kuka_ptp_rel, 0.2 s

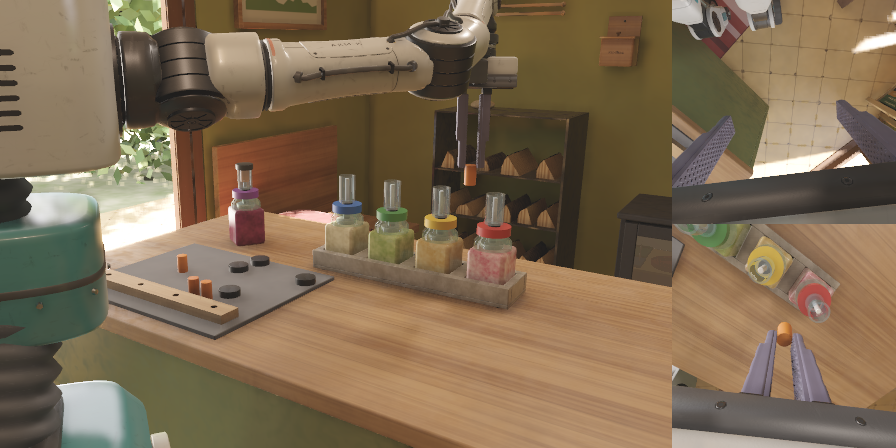R joints 58 94 -39 58 -100 115 -11, 237 -723 249, -12 6 -99, -45 -89 0, 18. L joints -28 134 53 127 129 -79 63, 316 197 289, 0 0 -100, 0 100 0, 128. Torso joints 385. Base. Camera -701 -144 439, 91 -33 -27, -34 -94 0

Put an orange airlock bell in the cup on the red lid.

R: PTP_REL {A1 -7.97, A2 -0.78, A3 8.78, A4 -2.36, A5 -1.48, A6 0.21, A7 -1.72}
R: GRIP(11.1)
L: PTP_REL {A1 -0.03, A2 0.06, A3 0.00, A4 -0.05, A5 0.01, A6 0.01, A7 -0.01}
